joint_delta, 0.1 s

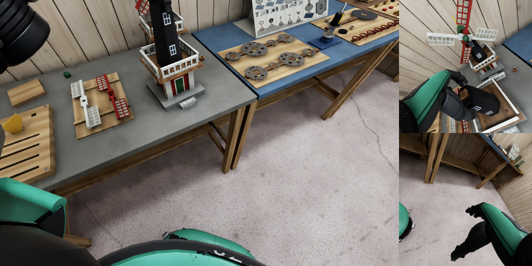R joints -54 5 40 109 78 -41 -63, 115 -449 669, 1 1 -100, 100 0 1, 96, tips 15 -12 123, 21 106 124, 4 106 125, -13 107 122, -28 104 102. L joints 100 37 -74 71 48 -103 73, 637 304 1131, -1 2 -100, -63 -78 -1, 69, tips 15 -5 125, 24 -89 126, 6 -89 126, -10 -40 62, -21 -39 57. Torso joints 269. Base. Head 17 49. Camera 116 23 1313, 55 19 -81, 29 -96 -3

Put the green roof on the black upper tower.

Rt500500500i500500500m500500500r500500500l500500500 L525484508473500485477502t500500500i500500500m500500500r500500501l501500501 E499499
